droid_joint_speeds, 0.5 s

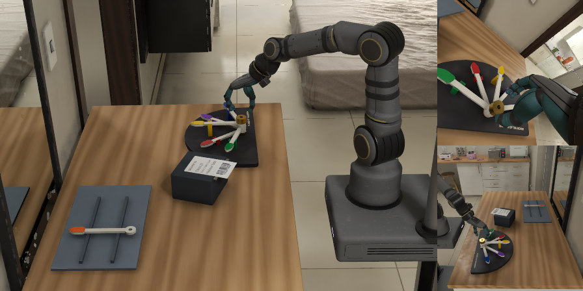R joints 63 -4 23 117 22 33 -31, 406 -227 937, 0 0 -100, 92 -39 0, 44, tips 12 11 104, 20 67 105, 5 67 105. Torso joints 431. Base. Camera 398 1547 1852, 4 -86 -50, -100 -2 -3

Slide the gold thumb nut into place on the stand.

[0.03, 0.48, -0.15, -0.49, 0.35, 0.86, -1.60, 0.45, 0.000, 0.000, 0.000, 0.000, 0.000, 0.000, 0.000, 0.000, 0.000, 0.000, 0.000, 0.000, 0.000]
